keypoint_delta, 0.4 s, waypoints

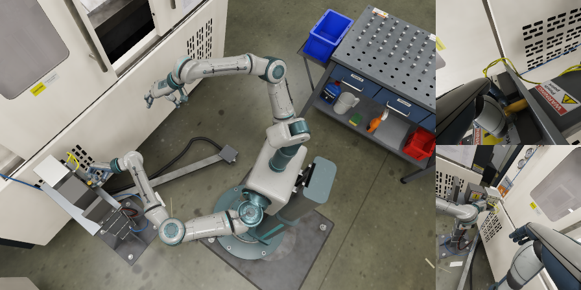R -178 903 600, 0 100 0, -100 0 -1, 93, tips 15 -10 122, 21 103 119, 4 105 123, -13 105 119, -28 101 98. L -494 1134 348, -56 38 -74, 80 0 -60, 0, tips 16 -34 120, 16 -63 122, 7 -33 79, -8 -30 71, -17 -30 63. Camera 2066, 4 90 43, 100 -4 0

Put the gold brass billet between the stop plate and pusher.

R500499500 L525490485504500497496500503t501490497i502510498m500501494r500502494l500500496
